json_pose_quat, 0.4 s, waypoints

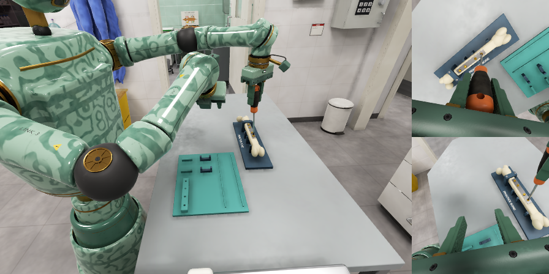R 477 118 1071, 1 71 -71, 100 -1 1, 50. L 624 203 1057, -1 5 -100, -65 -76 -3, 33. Base. Camera 572 -495 1345, -15 82 -54, 99 16 -3
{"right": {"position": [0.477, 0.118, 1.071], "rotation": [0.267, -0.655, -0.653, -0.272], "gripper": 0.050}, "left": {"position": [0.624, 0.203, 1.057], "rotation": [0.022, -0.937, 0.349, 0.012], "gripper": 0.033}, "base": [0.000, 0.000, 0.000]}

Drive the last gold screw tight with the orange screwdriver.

{"right": {"position": [0.477, 0.119, 1.070]}, "left": {"position": [0.633, 0.207, 1.057], "rotation": [0.037, -0.660, 0.750, 0.015], "gripper": 0.000}}
